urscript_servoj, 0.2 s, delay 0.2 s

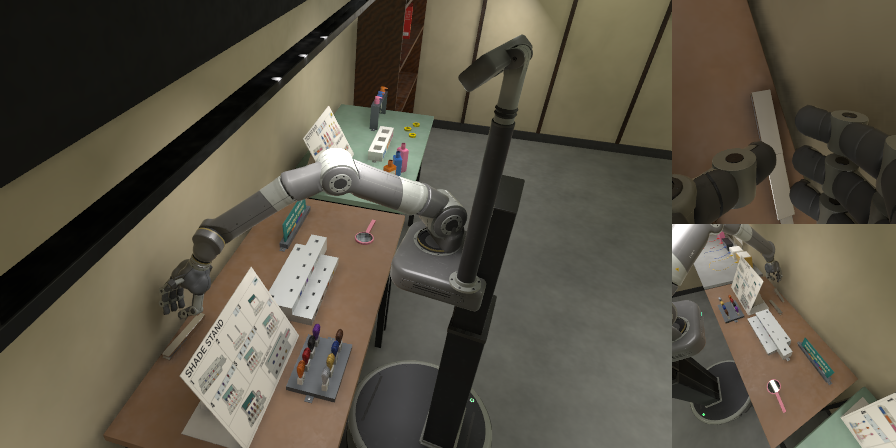R joints -41 55 -9 70 10 34 24, 714 479 1022, 34 30 -89, 93 -22 28, 11, tips 0 -18 175, 30 16 177, 0 16 178, -30 16 178. Torso joints 884. Base. Camera -116 1269 2100, 31 -75 -58, -92 -40 3
servoj([-0.7093, 0.9619, -0.1597, 1.2205, 0.1767, 0.5944, 0.4268])
rq_move(237)
set_thumb([0.000, -0.018, 0.175])
set_index([0.030, 0.016, 0.177])
set_middle([0.000, 0.016, 0.178])
set_ring([-0.030, 0.016, 0.178])
set_torso([0.884])
set_base([0.000, 0.000, 0.0000])

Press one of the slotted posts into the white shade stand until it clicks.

servoj([-0.7143, 0.9700, -0.1766, 1.1954, 0.1301, 0.6886, 0.3967])
rq_move(194)
set_thumb([0.000, -0.034, 0.176])
set_index([0.030, 0.032, 0.178])
set_middle([0.000, 0.032, 0.178])
set_ring([-0.030, 0.032, 0.178])
set_base([0.000, 0.000, 0.0003])
